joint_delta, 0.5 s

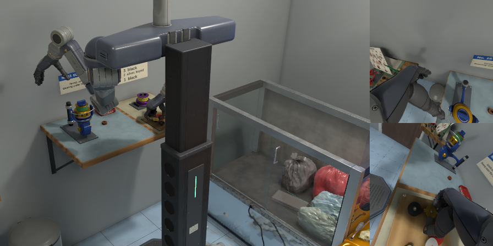R joints 25 4 1 92 37 -97 -90, 381 -229 6, 0 0 -100, 37 93 0, 17, tips 17 23 107, 17 67 108, 6 44 74, -10 40 66, -21 39 59. L joints -25 49 30 110 -36 -115 21, 500 215 301, 8 -28 -96, -72 -68 14, 96, tips 15 12 123, 21 -106 124, 4 -106 125, -13 -107 122, -28 -104 102. Torso joints 688. Base. Camera -1107 882 987, 66 -58 -47, -65 -76 2

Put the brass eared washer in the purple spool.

R500503500511501489508495t500503499i501496499m500500494r500500495l500501495 B500500500
